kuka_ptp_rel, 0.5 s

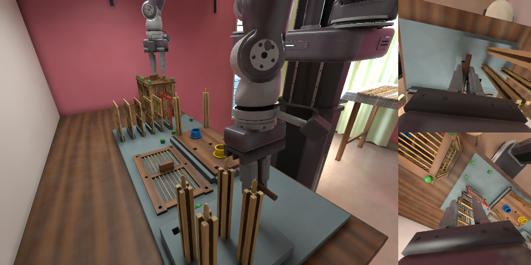R joints 36 26 26 99 0 29 -81, 371 -411 1046, 0 0 -100, -71 70 0, 34. L joints 6 52 25 92 -36 13 -61, 439 259 899, 1 13 -99, 100 0 1, 15. Torso joints 853. Base. Camera 650 434 1137, -45 -79 -43, -86 51 -3

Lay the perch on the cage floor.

L: PTP_REL {A1 -5.53, A2 -2.68, A3 -2.51, A4 5.28, A5 16.94, A6 2.08, A7 3.95}
L: GRIP(0.0)
